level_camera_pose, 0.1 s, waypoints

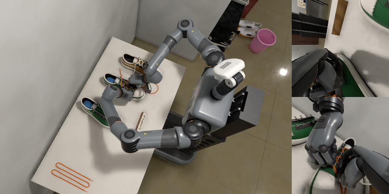R 62 1387 567, -12 99 -11, -94 -8 32, 0, tips 17 40 107, 24 50 108, 6 45 64, -14 42 56. L 28 1395 532, 5 77 63, -90 -24 36, 0, tips 17 -40 108, 24 -51 109, 6 -44 75, -13 -40 67. Base. Camera 1452, 10 93 34, 99 -11 0
R516847392488599489406492532000t500500500i500500500m500500500r500500500 L507849383505577563410476536000t500500500i500500500m500500500r500500500 B500500500

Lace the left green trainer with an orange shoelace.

R515847392488599489406492532001t501504498i500496498m500499501r500500501 L507848382504578562410476536000t501497498i500504498m500500497r500500497
